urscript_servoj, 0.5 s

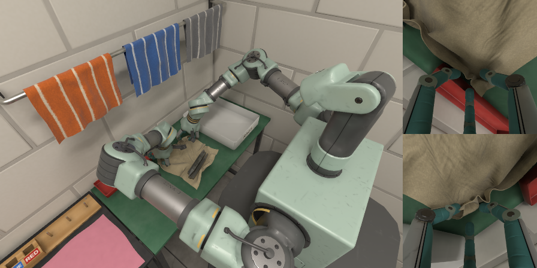R joints 100 28 -126 96 -123 55 -133, 597 -155 844, 37 6 -93, 88 28 37, 39, tips 0 -27 146, 24 14 147, -24 14 147. L joints 98 9 -124 87 -120 59 -123, 597 14 846, 37 -7 -93, -90 23 -37, 41, tips 0 29 147, 24 -14 147, -24 -15 147. Torso joints 347. Base. Camera 49 362 1625, 45 -53 -72, -78 -62 -3
servoj([1.7423, 0.4905, -2.2050, 1.6769, -2.1504, 0.9606, -2.3191]) # right
rq_move(185) # right
set_thumb([0.000, -0.027, 0.146]) # right
set_index([0.024, 0.014, 0.147]) # right
set_middle([-0.024, 0.014, 0.147]) # right
servoj([1.7174, 0.1568, -2.1642, 1.5158, -2.0884, 1.0276, -2.1420]) # left
rq_move(182) # left
set_thumb([0.000, 0.029, 0.147]) # left
set_index([0.024, -0.014, 0.147]) # left
set_middle([-0.024, -0.015, 0.147]) # left
set_torso([0.347])
set_base([0.000, 0.000, 0.0000])

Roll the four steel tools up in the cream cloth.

servoj([1.7399, 0.5087, -2.2099, 1.6749, -2.1488, 0.9493, -2.3344]) # right
rq_move(180) # right
set_thumb([0.000, -0.032, 0.148]) # right
servoj([1.7169, 0.1752, -2.1716, 1.5290, -2.0966, 1.0210, -2.1410]) # left
rq_move(176) # left
set_thumb([0.000, 0.034, 0.148]) # left
set_index([0.025, -0.014, 0.147]) # left
set_middle([-0.024, -0.014, 0.147]) # left
set_base([0.000, 0.000, 0.0001])
